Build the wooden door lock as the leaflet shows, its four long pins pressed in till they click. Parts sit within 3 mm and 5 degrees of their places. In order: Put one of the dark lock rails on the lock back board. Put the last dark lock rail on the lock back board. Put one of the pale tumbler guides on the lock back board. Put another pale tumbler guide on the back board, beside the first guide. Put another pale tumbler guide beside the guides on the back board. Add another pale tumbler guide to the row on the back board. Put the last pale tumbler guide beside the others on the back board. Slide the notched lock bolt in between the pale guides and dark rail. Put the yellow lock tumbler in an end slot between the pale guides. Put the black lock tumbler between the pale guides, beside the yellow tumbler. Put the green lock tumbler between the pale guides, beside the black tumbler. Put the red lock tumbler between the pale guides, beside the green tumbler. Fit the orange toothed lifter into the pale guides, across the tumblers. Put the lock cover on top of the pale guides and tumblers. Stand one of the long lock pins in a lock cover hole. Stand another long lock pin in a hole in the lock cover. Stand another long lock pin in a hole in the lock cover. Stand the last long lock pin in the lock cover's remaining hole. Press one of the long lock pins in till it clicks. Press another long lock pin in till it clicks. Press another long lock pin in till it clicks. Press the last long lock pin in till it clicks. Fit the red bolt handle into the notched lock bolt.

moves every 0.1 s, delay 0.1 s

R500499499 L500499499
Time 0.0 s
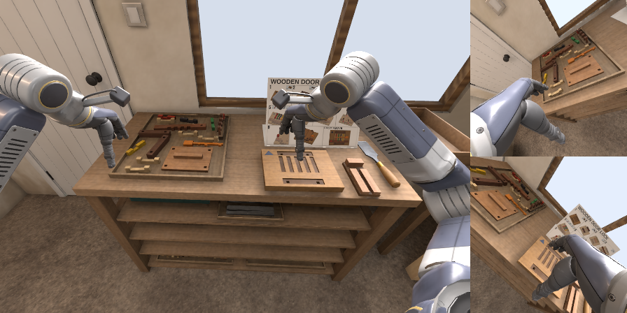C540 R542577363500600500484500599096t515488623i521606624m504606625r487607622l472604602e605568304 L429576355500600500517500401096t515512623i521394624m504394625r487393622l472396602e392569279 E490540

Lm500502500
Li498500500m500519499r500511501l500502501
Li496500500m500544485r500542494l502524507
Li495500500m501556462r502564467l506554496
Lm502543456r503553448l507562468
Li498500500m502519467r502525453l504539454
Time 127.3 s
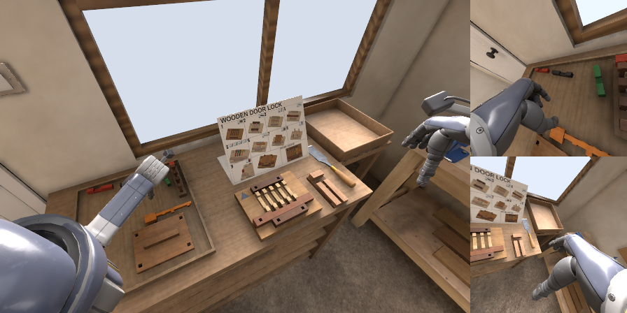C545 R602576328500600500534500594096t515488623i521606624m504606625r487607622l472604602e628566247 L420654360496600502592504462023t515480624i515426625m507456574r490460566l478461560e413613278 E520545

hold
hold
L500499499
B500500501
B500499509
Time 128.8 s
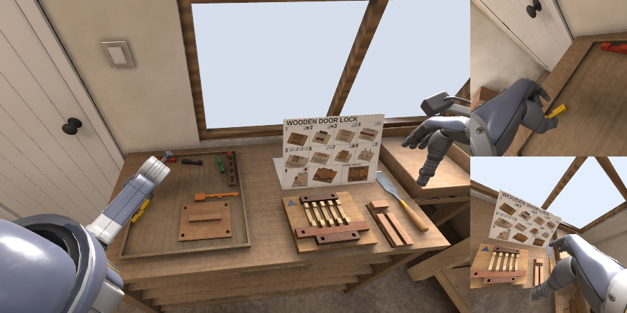C545 R602576328500600500534500594096t515488623i521606624m504606625r487607622l472604602e629566245 L419655360495600502594505465023t515480624i515426625m507456574r490460566l478461560e414614280 E520545

hold
hold
hold
hold
L500505499
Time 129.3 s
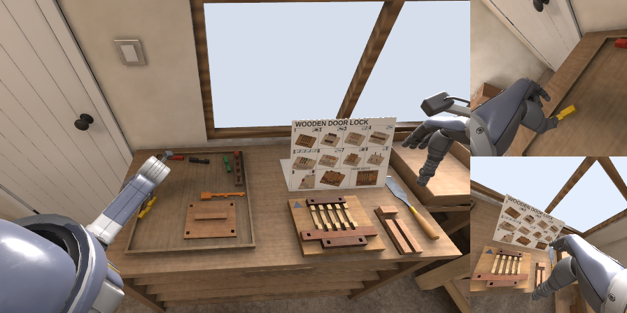C545 R602576328500600500534500594096t515488623i521606624m504606625r487607622l472604602e628566247 L419655360495600501594505465023t515480624i515426625m507456574r490460566l478461560e414614279 E520545

L501511498
L501515498
L501515498
L501511499
L500507499
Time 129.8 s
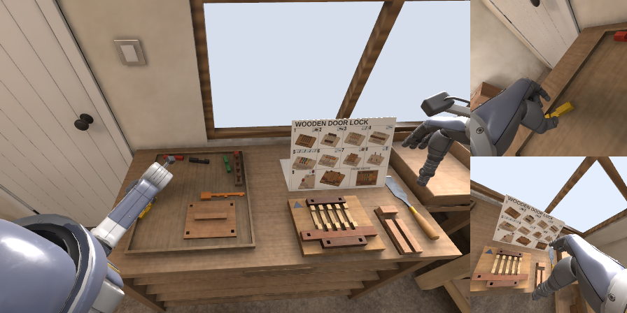C545 R602576328500600500534500594096t515488623i521606624m504606625r487607622l472604602e628566247 L420662360495600501594505465023t515480624i515426625m507456574r490460566l478461560e415616277 E520545

L500504499
L500502499
hold
L499500499
hold
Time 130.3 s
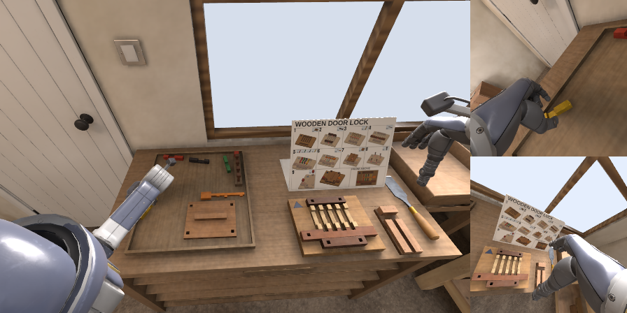C545 R602576328500600500534500594096t515488623i521606624m504606625r487607622l472604602e628566247 L420664360495600501594505465023t515480624i515426625m507456574r490460566l478461560e416616277 E520545

hold
hold
L500501499501501500500t500495500i500504500
L500502499
L499503499i500504500
L499503499t500496500i500504500
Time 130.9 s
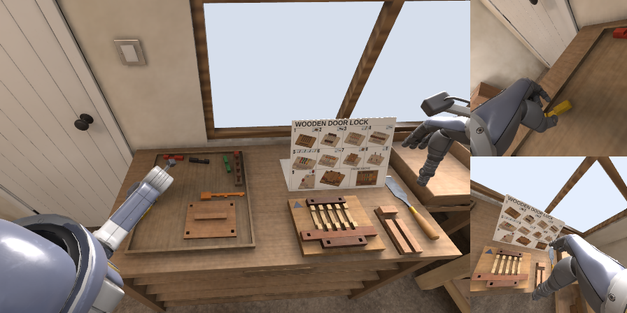C545 R602576328500600500534500594096t515488623i521606624m504606625r487607622l472604602e628566247 L420665360495600502593505464018t515476624i515430625m507456574r490460566l478461560e416617276 E520545

L499503498t500499500i500502500
L499503498t501494499i501506499m500500498r500500499l501500499
L499506499t500499500i500502500m499500500r500500501l501500500
L500508499t501493499i501507499m500500499r500500499l500500499e499499501
L500508499t500499500i499500500m500500501r500500501l500500501
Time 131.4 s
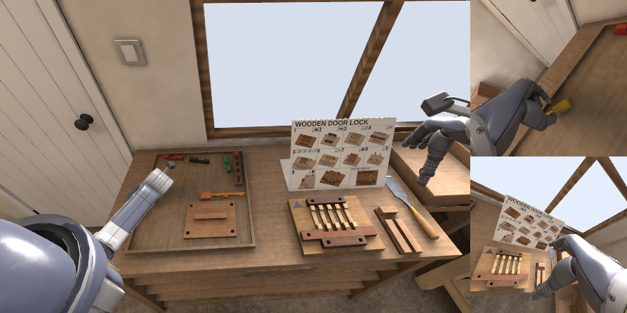C545 R602576328500600500534500594096t515488623i521606624m504606625r487607622l472604602e628566247 L419668360495600502593505464011t515471624i516434625m506456573r490460566l479461559e417617276 E520545

L500507499t500493498i500507498m500500499r500500498l500500499
L500504499t499504501i499497501m500500501r500500501l500500501
hold
hold
hold
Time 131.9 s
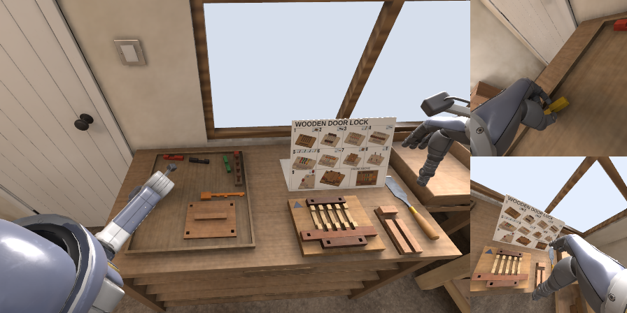C545 R602576328500600500534500594096t515488623i521606624m504606625r487607622l472604602e628566247 L419670360495600502593505464011t515472624i515434626m507456574r490460566l479461560e417617276 E520545

L500500499t500495500i500505500
Lt500494500
Lt501494500i501506500
L500500499t501495500i501506500
Lt500499499i500502499
Lt501495498i501506498m500500499r500500499l500500499
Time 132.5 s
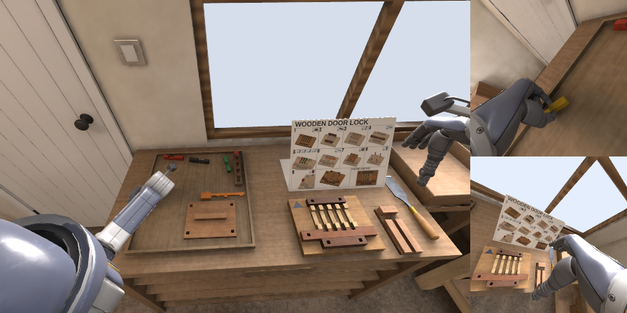C545 R602576328500600500534500594096t515488623i521606624m504606625r487607622l472604602e628566247 L419670360495600502593505464004t515467625i516439626m507456574r490460566l479461560e417617276 E520545

Lt501491497i502509497m500500497r500500497l501500497
Li501508497
Lm500500497r500500497
L500498499m500500497r500500497l501500497
L500493499m500500497r500500497
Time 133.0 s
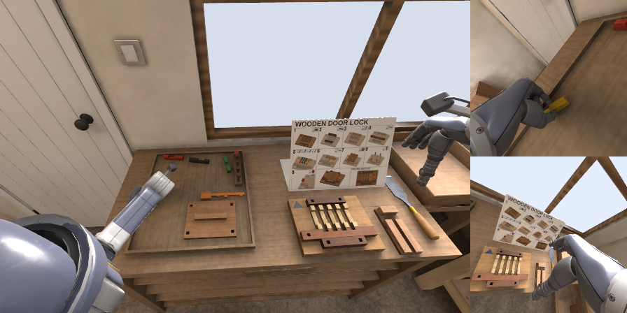C545 R602576328500600500534500594096t515488623i521606624m504606625r487607622l472604602e628566247 L419671360495600502593505464003t515467624i516440625m507456571r490460563l479461557e417617276 E520545

L499486499m500500497r500500497
L499481499m500500497r500500497l500500498
L500480499
L500484499m500500497r500499497l500499498
L500492499
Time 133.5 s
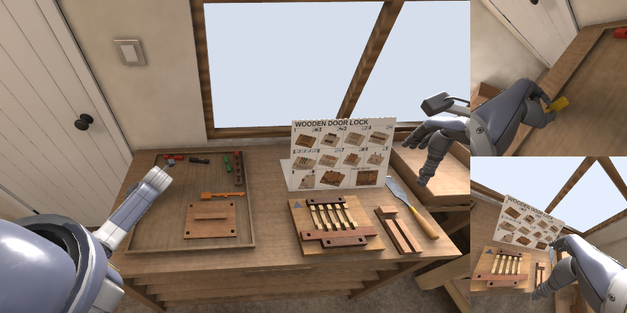C545 R602576328500600500534500594096t515488623i521606624m504606625r487607622l472604602e628566247 L419663360495600502593505464003t515467624i516440625m507456567r491460559l479461554e416616276 E520545

Lm500500497l500499499
hold
Lm500499498r499499499l500499499
B501500496
L500499499 B503498485
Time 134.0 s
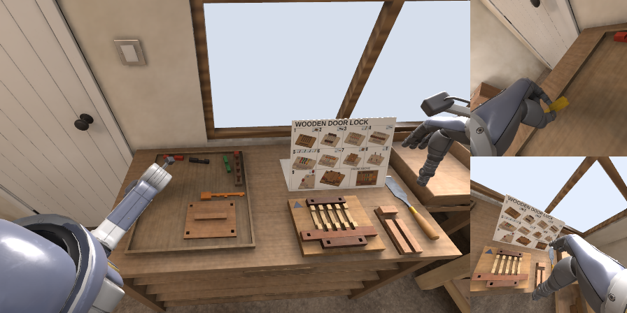C545 R602576328500600500534500594096t515488623i521606624m504606625r487607622l472604602e628566247 L419662360495600502593505464004t515467624i516440625m507455563r490459557l479459552e415616276 E520545

B507495468
Li501508498r500498499l500499499 B510493453
B513491441
B514490435
B515490432
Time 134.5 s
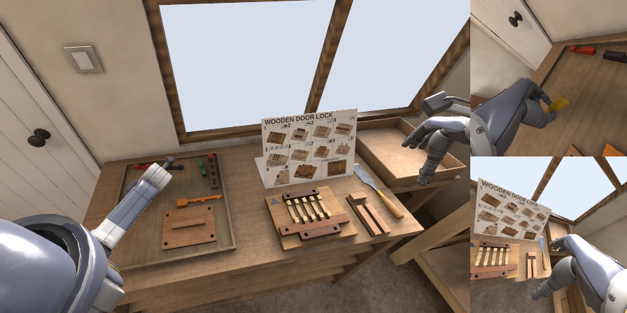C545 R603576328500600500534500594096t515488623i521606624m504606625r487607622l472604602e627566249 L420662360495600502593505464004t515467624i516440625m507455563r490457556l478458551e414616274 E520545

B514491434
B512492441
B510493452
B507495466
B504497483
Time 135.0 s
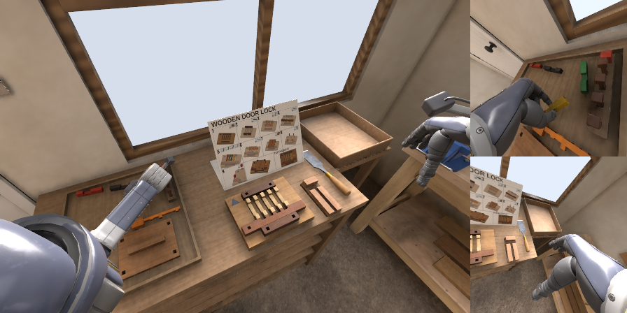C545 R602576328500600500534500594096t515488623i521606624m504606625r487607622l472604602e627566248 L419661360495600502593505464004t515467624i516440625m507455563r490457556l478458551e414616275 E520545

hold
L498500499500501499500
hold
hold
hold
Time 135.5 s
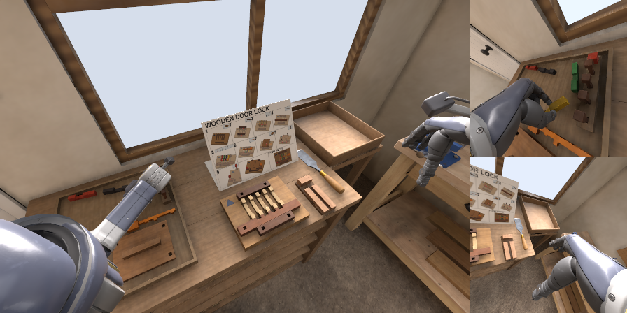C545 R602576328500600500534500594096t515488623i521606624m504606625r487607622l472604602e629566247 L420661360496600502593505463004t515467624i516440625m507455563r490457556l478458551e416616276 E520545

L501498499
L502491499500502500500
L504482499500505500500
L514474499500509500500
L527471499500513500500
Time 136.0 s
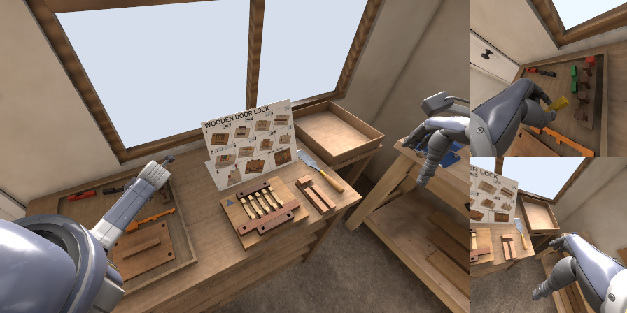C545 R602576328500600500534500594096t515488623i521606624m504606625r487607622l472604602e628566247 L421656360496600502591505459004t515467624i516440625m507455563r490457556l478458551e414615276 E520545

L542475499500519500500e496494510
L554482500500525500500e497494512
L559490500500529500500e500496513
L560495500500531500500e501496513
L560498500500533500500e501495514
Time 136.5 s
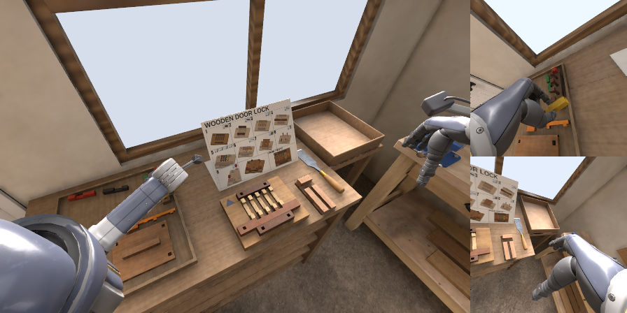C545 R602576328500600500534500594096t515488623i521606624m504606625r487607622l472604602e628566247 L447646360497600504565505424004t515467624i516440625m507455563r490457556l478458551e413613281 E520545

L560499500500535500500e501493516
L560500499500536499500e501492519
L559500500500536499500e501490522
L558500500500537499500e504488526
L558500501500537500500e506486529
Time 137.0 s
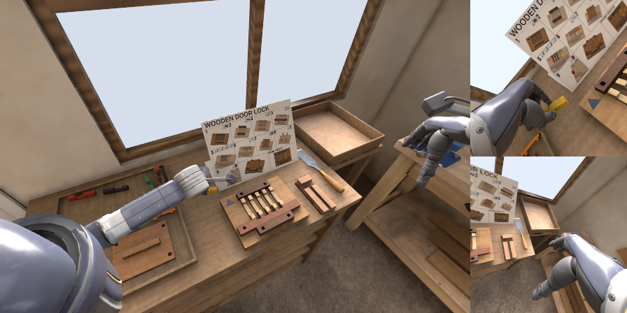C545 R602576328500600500534500594096t515488623i521606624m504606625r487607622l472604602e628566247 L481646360499600505503505400004t515467624i516440625m507455563r490457556l478458551e414609291 E520545

L559499501500536500500e511484533
L560499501500536499500e515482536
L560499501500534499500e520480538
L560499501500532499500e527480538
L560500501500530499500e534481536
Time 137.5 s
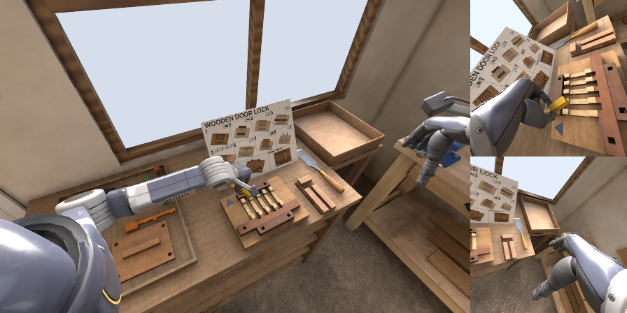C545 R602576328500600500534500594096t515488623i521606624m504606625r487607622l472604602e628566246 L514646360501600504440503420004t515467624i516440625m507455563r490457556l478458551e421600309 E520545

L559504501500528499500e539483532
L553511502501523499500e540489524
L543518502501517499500e538496515
L526521501500512499500e527502506
L511521501500507499500e515505501
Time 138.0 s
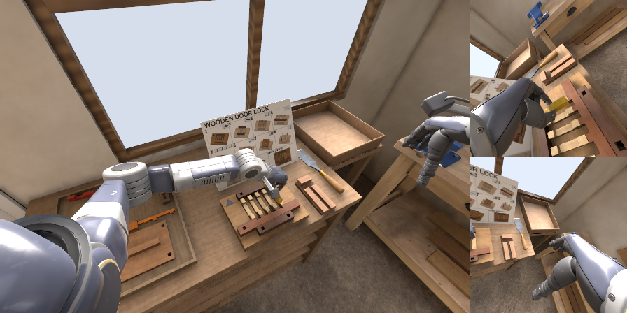C545 R602576328500600500534500594096t515488623i521606624m504606625r487607622l472604602e628566246 L541653360502600503412503453004t515467624i516440625m507455563r490457556l478458551e441592324 E520545

L502516501
L499509500500501499500
L499504499500500499500
L499503500
hold
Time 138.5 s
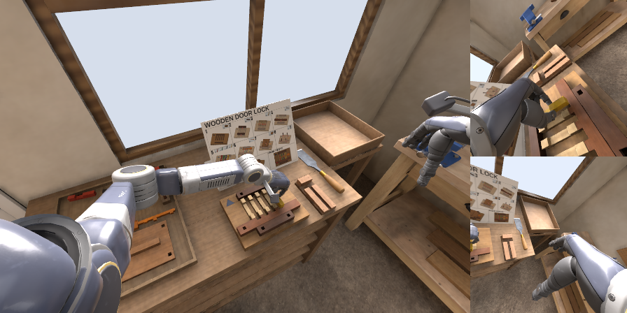C545 R602576328500600500534500594096t515488623i521606624m504606625r487607622l472604602e628566246 L543659361503600502410504457004t515467624i516440625m507455563r490457556l478458551e445594324 E520545

hold
hold
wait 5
L498502499500500501500
L497505499500499501500
L497506498
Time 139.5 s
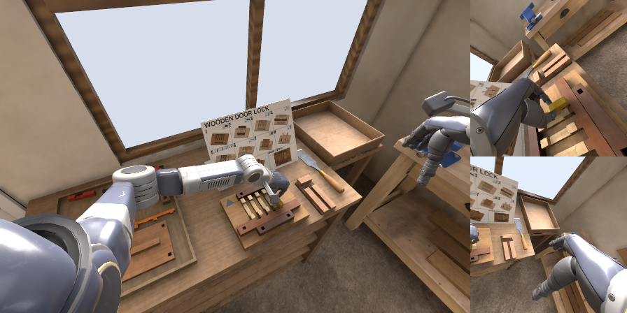C545 R602576328500600500534500594096t515488623i521606624m504606625r487607622l472604602e628566246 L543660361503600502410503457004t515467624i516440625m507455563r490457556l478458551e445594324 E520545

L498507499
L499507499
L499506499
L499504499
hold
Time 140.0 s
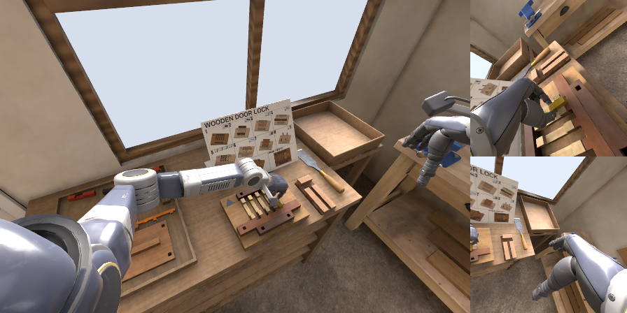C545 R602576328500600500534500594096t515488623i521606624m504606625r487607622l472604602e628566246 L542664361502600502410503456004t515466624i516440625m507455563r490457556l478458551e445596323 E520545

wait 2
Lt500496499i501504499
L499500499t501500500i500501500
Lt500502500i500498500
Lt500503500i499497500
Lt500504500i500496500
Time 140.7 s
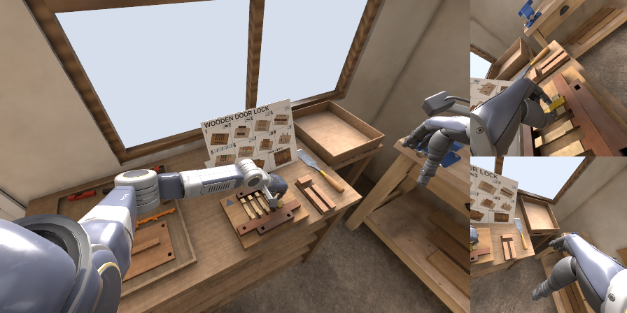C545 R602576328500600500534500594096t515488623i521606624m504606625r487607622l472604602e628566246 L543664361503600502410503456006t515468624i516439626m507455563r490457556l478458551e446597323 E520545

Lt500503500
Li500498500m500502503r500502504l500502504
Lm500502505r500501503l500501503
Lm499501508r500502507l501502506
L499497499r500500504l500501502
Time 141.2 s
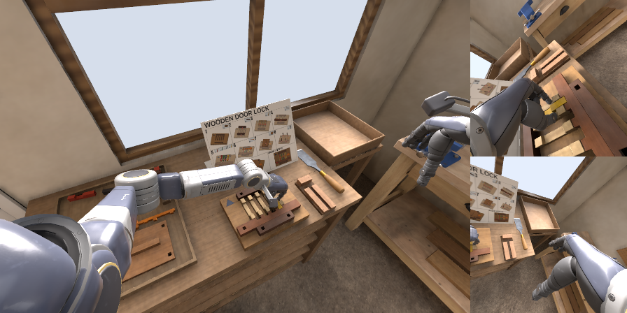C545 R602576328500600500534500594096t515488623i521606624m504606625r487607622l472604602e628566246 L543664361503600502410503456010t515471624i515435626m507457565r490458559l478460553e446597323 E520545

L499495499m500500504r500500504l500500502
L499490500m500500502r500500502l500500502
L496484500500499500500m500500502r500500502
L484478501501496501500m500500502r500500502e485490502
L471475502501494501500m500500502r500500502l500500502
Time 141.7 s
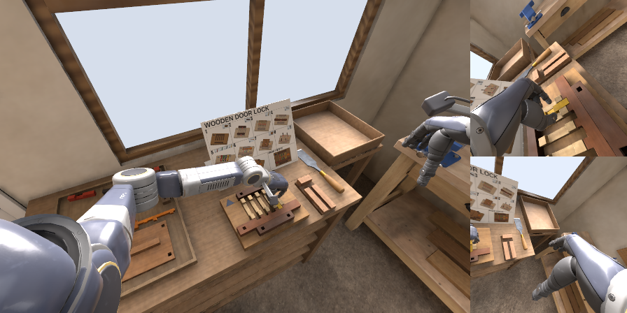C545 R602576328500600500534500594096t515488623i521606624m504606625r487607622l472604602e628566246 L542660361503600503410503456011t515472624i515435626m506457572r490459564l478460557e444595323 E520545

L456480504501492501500m500499502r500501501
L444489506502490501500r500501501l501500501e457500482
L438496506502487501500e456502476
L437499506502486502500e460503473
L438500507502485502500e465504471
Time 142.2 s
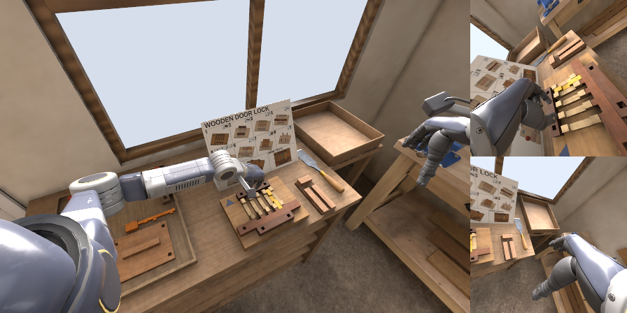C545 R602576328500600500534500594096t515488623i521606624m504606625r487607622l472604602e628566246 L517652364500600506420504441011t515472624i515435626m506456574r490460566l479460559e424594316 E520545

L439500507502484503500e469504469
L439499507503483503500e473503469
L439499507503482503500e477502470
L439500507502482503500
L439500507502482504500
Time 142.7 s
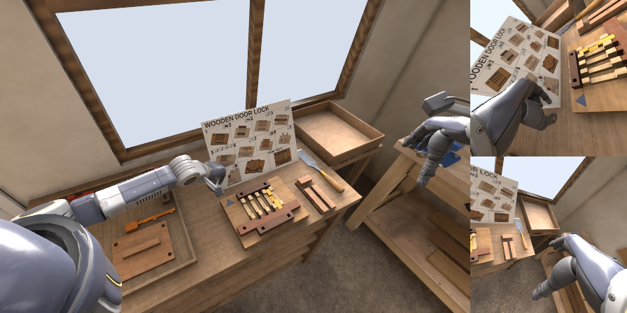C545 R602576328500600500534500594096t515488623i521606624m504606625r487607622l472604602e628566247 L483652369493599510442505419011t515472624i515435626m506456575r490460566l479460559e406596298 E520545

L439500507502481504500
L439499507501481504500e489499479
L439499508501481504500e490496483
L438499508501482505500e493497486
L439500508501482504500e494498488
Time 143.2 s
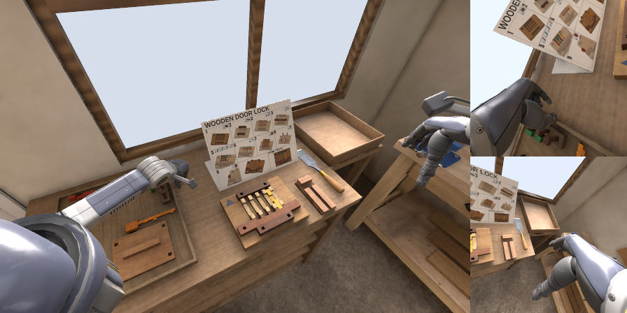C545 R602576328500600500534500594096t515488623i521606624m504606625r487607622l472604602e628566247 L449652374483598509473504404011t515472624i515435626m506456575r490460566l479460559e399596284 E520545

L439499508501483504500
L439499508501484504500
L439499508500485504500e496495497
L439500507500486503500e496492501
L440502507500487503500e497493503
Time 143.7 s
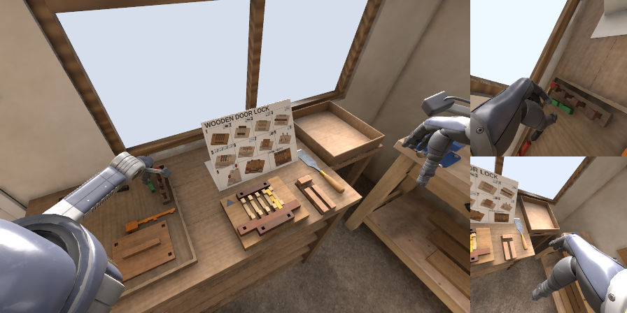C545 R602576328500600500534500594096t515488623i521606624m504606625r487607622l472604602e628566247 L415652378475597503504504400011t515472624i515435626m506456575r490460566l479460559e396595279 E520545

L446509506500489503500e499497505
L454516506500492502500e502500507
L471520504500494502500e505504507
L487521501
L497515500501499501500
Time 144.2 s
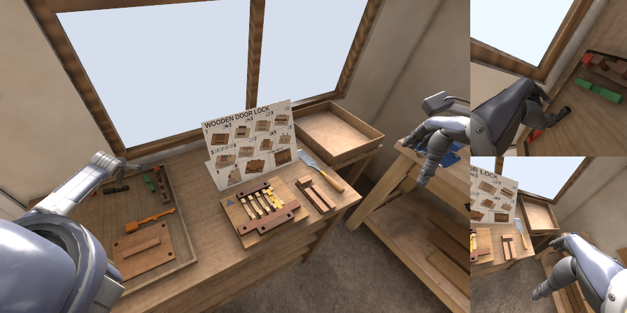C545 R602576328500600500534500594096t515488623i521606624m504606625r487607622l472604602e629566247 L389658382471596497523504403011t515472624i515435626m506456575r490460566l479460559e397593281 E520545

L500508499
L500503498
L500502498
hold
hold
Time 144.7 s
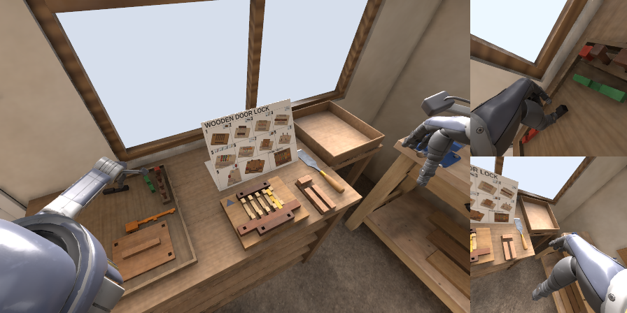C545 R602576328500600500534500594096t515488623i521606624m504606625r487607622l472604602e628566247 L387664382470595497524505403011t515472624i515435626m506456575r490460566l479460559e398596282 E520545

hold
hold
hold
L501499499
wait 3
L501503498
L501508497
L501511498
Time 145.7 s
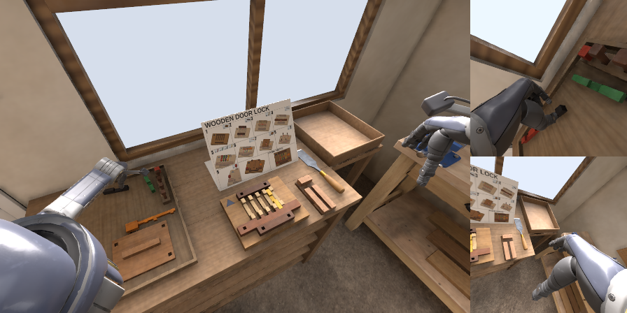C545 R602576328500600500534500594096t515488623i521606624m504606625r487607622l472604602e628566247 L388664382470595497524505403011t515472624i515435626m506456575r490460566l479460559e398596282 E520545

L500510499
L500509499
L501507499
hold
L500500499
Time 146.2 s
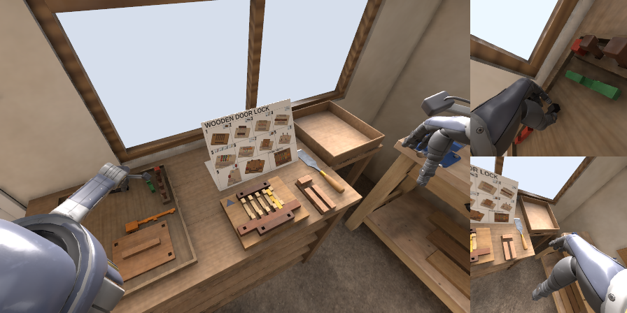C545 R602576328500600500534500594096t515488623i521606624m504606625r487607622l472604602e628566247 L388670382470595497524505403011t515472624i515435626m506456575r490460566l479460559e400599282 E520545

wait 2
Lt500495500i500506500
L500500499
Li500506500
Lt500496500i501506500
Lt500496499i501506498m500500499
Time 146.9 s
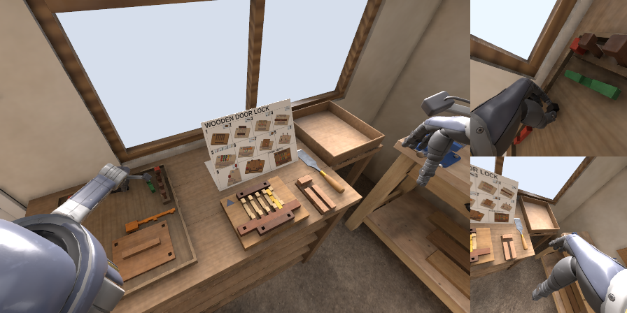C545 R602576328500600500534500594096t515488623i521606624m504606625r487607622l472604602e628566247 L388671382470595497524505403005t515468624i515439626m506456575r490460566l479460559e401599282 E520545

Lt501490497i502511496m500500497r500500498l500500498
Lt502483494i503517493r500500497
Lt502482494m500500497l500500497
L500496498500502500500t502482494i503517494m500500497r500500497
L501492497500507500500m500500497r500500497l501499498
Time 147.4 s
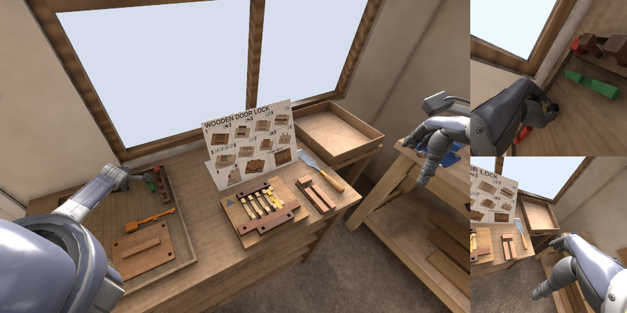C545 R602576328500600500534500594096t515488623i521606624m504606625r487607622l472604602e628566247 L388671382470595497524505403003t515467624i516442625m506456572r490460563l479460557e401599282 E520545

L501488495500515501500m500500497l501499498e487485492
L501488491500523501500m500500497r500500497l500499498e481475488
L500490489500526501500e480470489
L500494490500523501500m500500497r500499497l500500498e484471494
L500496491500520501500e489478497
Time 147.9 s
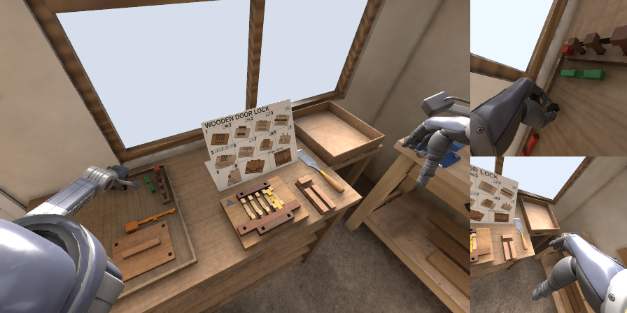C545 R602576328500600500534500594096t515488623i521606624m504606625r487607622l472604602e628566247 L388666379469595507492505400003t515467624i517442626m506456567r490460560l479459554e393590277 E520545

L501496491500520501500m500500497r500499498l500499498e493486495
L500497491500520501500e497496492
L500497491500519500500m500499498r499499498
L501498492500519500500
L501498492501520501500e510525490
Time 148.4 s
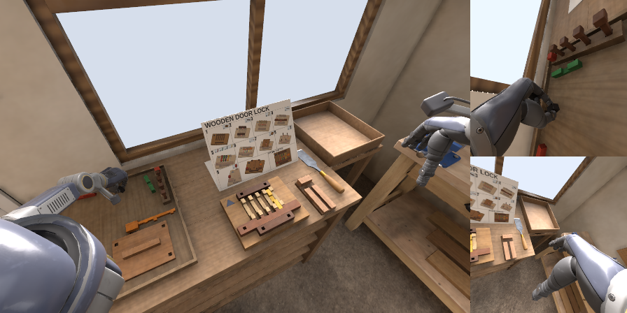C545 R602576328500600500534500594096t515488623i521606624m504606625r487607622l472604602e628567247 L388665375472594518457504410003t515467624i517442626m507456564r490459557l478458552e390585273 E520545

L501498490501524501500e511524493
L500499486501531501500e509517501
L500499483502537502500e505507510
L500499481502538502500e502499517
L500499475501533501500t503482494r500499500l500500499e500496512
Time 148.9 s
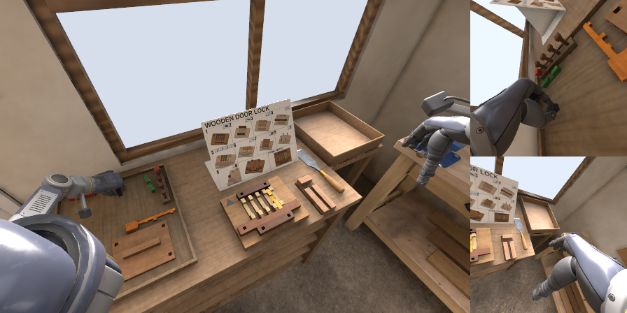C545 R602576328500600500534500594096t515488623i521606624m504606625r487607622l472604602e628566247 L389664370483593531418504443003t515467624i517442626m507455563r490458556l478458551e394594271 E520545

L501499466501523500500e498498493
L501501463501513500500
L502505468500506501500
L502508478
L501508490
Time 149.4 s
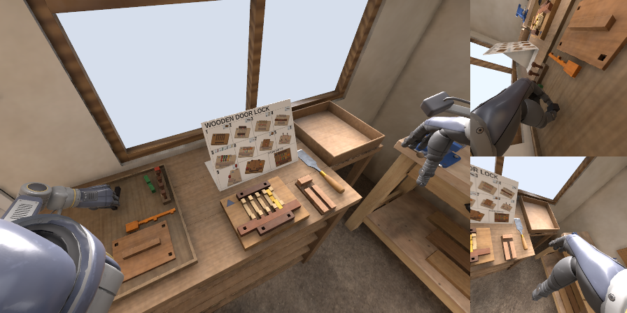C545 R602576328500600500534500594096t515488623i521606624m504606625r487607622l472604602e629567247 L389665354495592538403504477003t515467624i517442626m507455563r490457556l478458551e394595266 E520545

L501506498
L501503500
L500501499
L500500498
hold
